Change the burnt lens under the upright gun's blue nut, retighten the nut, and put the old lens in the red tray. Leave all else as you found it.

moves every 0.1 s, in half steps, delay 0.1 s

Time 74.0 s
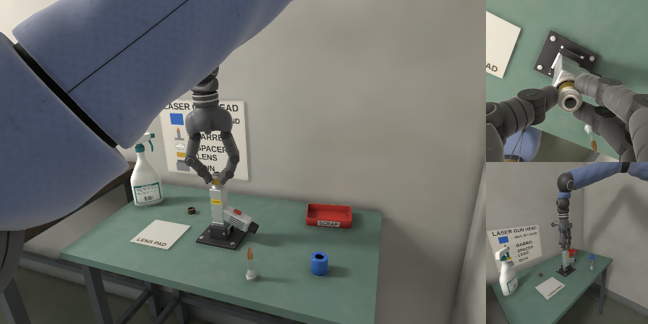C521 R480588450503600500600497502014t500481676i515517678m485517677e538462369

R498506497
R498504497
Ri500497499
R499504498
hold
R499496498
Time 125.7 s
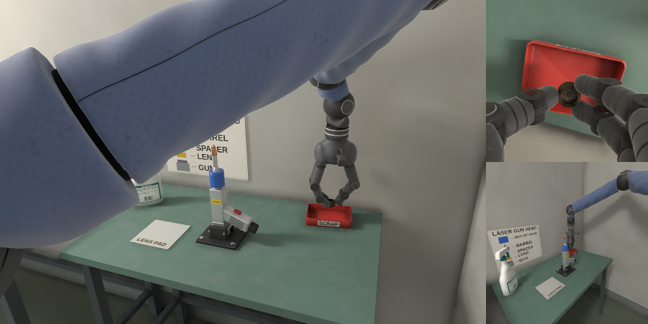C521 R557618466497600500400497509013t500480676i515517678m485516678e553485365

R491534494
R493536493
R497532495
R499520498
R499512498
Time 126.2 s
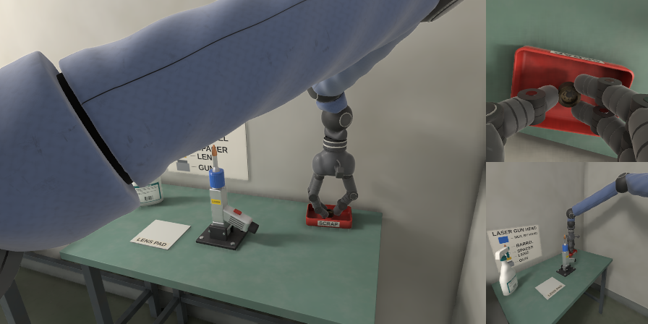C521 R556626466497600500400497509013t500480676i515517678m485516678e554489366

hold
hold
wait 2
R499498498
R499502498
R499496498
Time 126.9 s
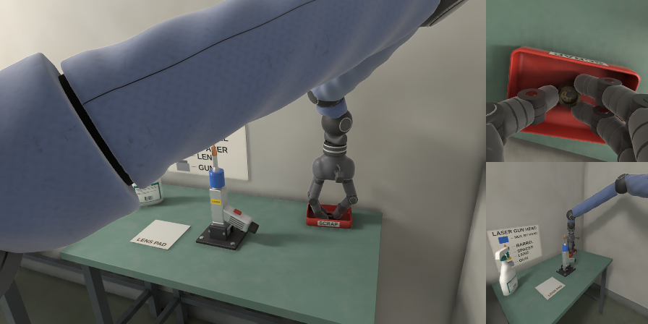C521 R556628466497600500400497509013t500481676i515517678m485516678e554490367

hold
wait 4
Ri500494498
R498494497t500503499i500497499m500498499
Rt500499500i500501500m500501500
R499492498t500498500i500502500m500502500
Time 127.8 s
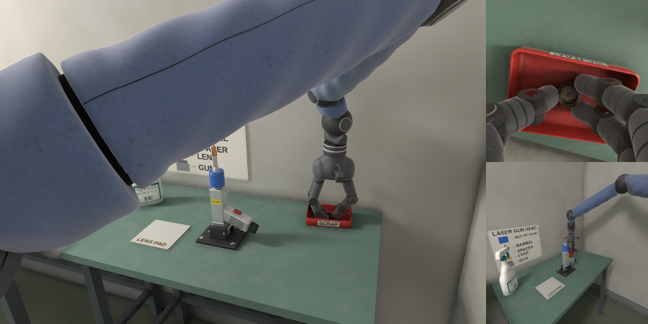C521 R556628465497600500400497509014t500480676i515517678m485516678e554490367

R499486498t500497500i500503500m500503500
R499474498t500496500i500504500m500504500
R499458498t500495500i500507500m500507500
R496442498t500497500i500505500
R493428490
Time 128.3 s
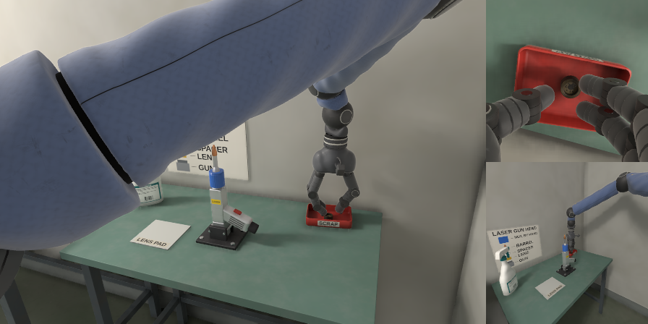C521 R556622466497600500400497509025t500475676i515523679m485522678e554487365

R493420483m500501500
R492420474
R487424470
R488440474
R493460483
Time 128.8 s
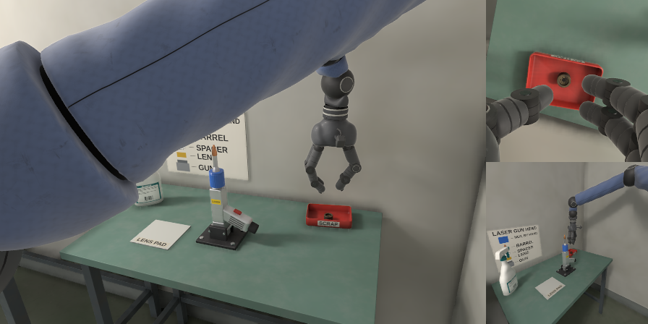C521 R553601460497600501400497509028t500474676i515525679m485525678e555479355

R496480491
hold
hold
hold
hold
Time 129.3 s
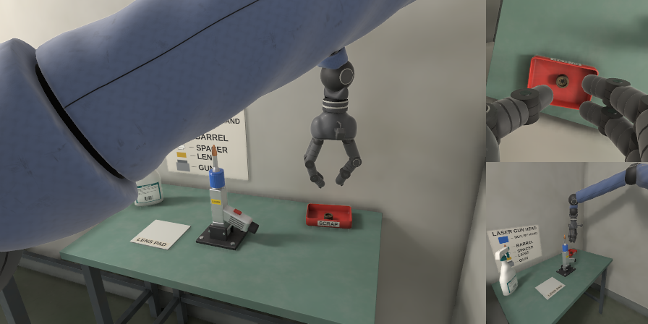C521 R553598459497600500400497509028t500474676i515525679m485525678e555477353

hold
hold
hold
hold
hold
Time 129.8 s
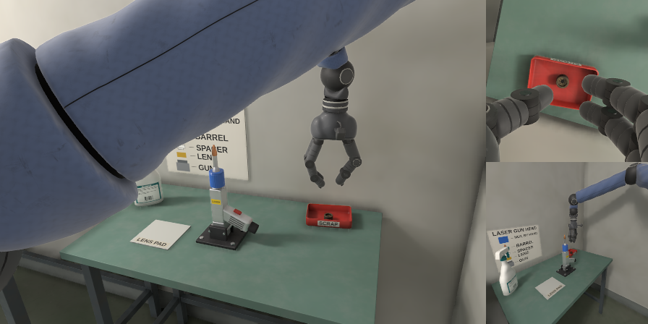C521 R553598459497600500400497509028t500474676i515525679m485525678e555477353

hold
hold
hold
hold
hold
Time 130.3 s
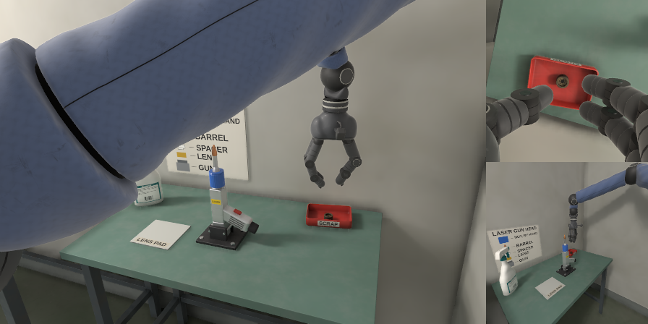C521 R553598459497600500400497509028t500474676i515525679m485525678e555477353

done
